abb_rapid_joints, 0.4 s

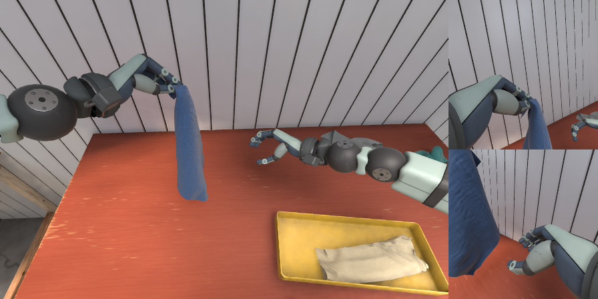R joints 89 70 80 120 11 -3 -45, 486 -109 1088, -3 78 -62, 94 24 26, 40, tips 13 13 104, 17 65 105, 4 66 105, -11 66 102. L joints 135 61 72 129 27 14 -10, 481 68 1299, 26 -77 -58, -90 2 -43, 0, tips 11 -35 104, 18 -40 105, 3 -39 104, -10 -38 102. Torso joints 802. Base. Head -3 50. Camera 131 -4 1530, 64 -3 -77, -5 -100 0
T_ROB_R: MoveAbsJ [89.3,69.9,79.9,120.0,11.0,-3.0,-45.1], vmax, fine, tool0;
T_ROB_R: g_MoveTo 40.1;
T_ROB_R: Set_thumb [12.8,12.9,104.2];
T_ROB_R: Set_index [17.4,65.5,105.1];
T_ROB_R: Set_middle [3.6,65.8,105.1];
T_ROB_R: Set_ring [-10.7,66.1,102.0];
T_ROB_L: MoveAbsJ [135.3,61.0,71.9,129.4,27.3,14.1,-9.9], vmax, fine, tool0;
T_ROB_L: g_MoveTo 0.0;
T_ROB_L: Set_thumb [10.6,-34.6,104.4];
T_ROB_L: Set_index [18.4,-40.2,104.9];
T_ROB_L: Set_middle [3.2,-39.4,104.3];
T_ROB_L: Set_ring [-10.5,-37.7,102.3];
Set_torso [801.5];
Set_base [0.0,0.0,0.0];
Set_head [-2.9,50.0];

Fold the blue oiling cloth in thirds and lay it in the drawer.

T_ROB_R: MoveAbsJ [89.8,73.1,79.9,121.8,11.6,-3.8,-42.2], vmax, fine, tool0;
T_ROB_R: g_MoveTo 47.6;
T_ROB_R: Set_thumb [12.8,7.9,104.2];
T_ROB_R: Set_index [17.4,70.5,105.1];
T_ROB_R: Set_middle [3.6,70.8,105.1];
T_ROB_R: Set_ring [-10.7,71.1,102.0];
T_ROB_L: MoveAbsJ [135.4,60.9,71.9,129.5,27.4,14.2,-9.8], vmax, fine, tool0;
T_ROB_L: Set_thumb [18.5,-73.6,78.7];
T_ROB_L: Set_index [13.9,-15.6,90.0];
T_ROB_L: Set_middle [4.6,-29.1,97.8];
T_ROB_L: Set_ring [-10.4,-38.4,102.3];
Set_base [-0.2,0.0,0.0];
